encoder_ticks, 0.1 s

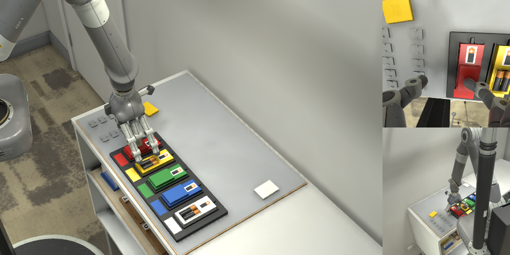R joints 3 33 10 132 -7 19 77, 433 62 72, -2 8 -100, 29 -96 -8, 73, tips 0 -50 176, 30 124 157, 0 46 175, -30 125 157. Torso joints 903. Base. Camera 300 -1163 1248, 19 70 -69, 96 -29 -2
2082,2418,2160,3555,1963,2260,2921,73,0,-50,176,30,124,157,0,46,175,-30,125,157,903,0,0,2048

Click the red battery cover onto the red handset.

2106,2436,2178,3550,1971,2255,2903,76,0,-51,176,30,124,157,0,48,178,-30,125,156,902,0,0,2048
